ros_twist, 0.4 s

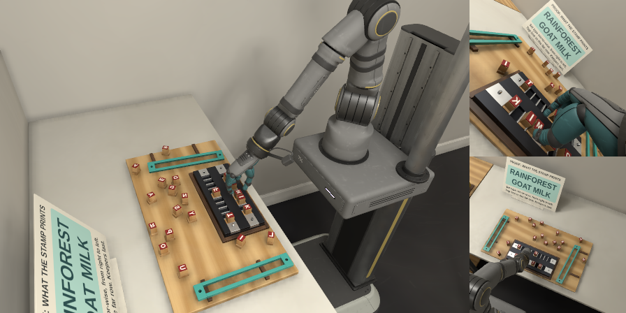R 414 20 67, 0 -2 -100, 100 1 0, 16, tips 13 20 104, 13 59 105, 5 37 61. Base. Camera 732 646 754, -34 -70 -63, -92 40 5

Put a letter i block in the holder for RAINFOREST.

twist: {linear: {x: 0.074, y: 0.171, z: 0.017}, angular: {x: 0.02, y: 0.01, z: 0.79}}
gripper: {position: 0.016}
thumb: {thumb_x: 0.000, thumb_y: 0.000, thumb_z: 0.000}
index: {index_x: 0.000, index_y: 0.000, index_z: 0.000}
middle: {middle_x: 0.000, middle_y: -0.001, middle_z: 0.003}
cmd_vel: {linear: {x: 0.000, y: 0.000}, angular: {z: 0.000}}
